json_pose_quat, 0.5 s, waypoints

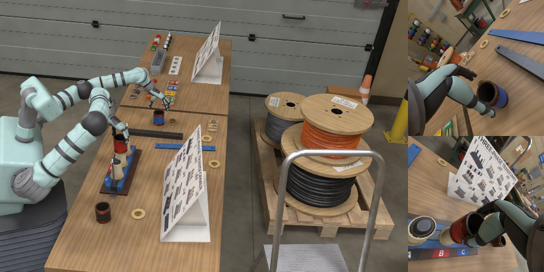R 478 29 997, -1 0 -100, 57 -82 0, 52, tips 13 7 105, 18 71 105, 3 72 105. L 743 363 916, 0 0 -100, -91 42 0, 81, tips 13 7 104, 18 -86 105, 4 -86 105. Base. Camera 235 -1467 2085, 32 75 -58, 93 -35 6
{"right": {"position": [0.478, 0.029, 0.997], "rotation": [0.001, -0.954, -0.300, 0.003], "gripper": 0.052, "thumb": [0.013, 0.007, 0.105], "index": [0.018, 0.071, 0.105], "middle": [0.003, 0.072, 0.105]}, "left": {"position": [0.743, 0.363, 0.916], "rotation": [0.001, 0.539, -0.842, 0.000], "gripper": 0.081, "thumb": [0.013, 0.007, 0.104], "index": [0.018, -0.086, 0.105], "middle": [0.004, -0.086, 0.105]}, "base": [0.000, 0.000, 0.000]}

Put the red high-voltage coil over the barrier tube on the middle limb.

{"right": {"position": [0.478, 0.029, 0.941], "rotation": [0.002, -0.954, -0.300, 0.002], "gripper": 0.037, "thumb": [0.014, 0.024, 0.103], "index": [0.017, 0.060, 0.104], "middle": [0.003, 0.066, 0.104]}, "left": {"rotation": [0.000, 0.536, -0.844, 0.000], "gripper": 0.080, "thumb": [0.012, 0.007, 0.104], "index": [0.018, -0.085, 0.105]}}
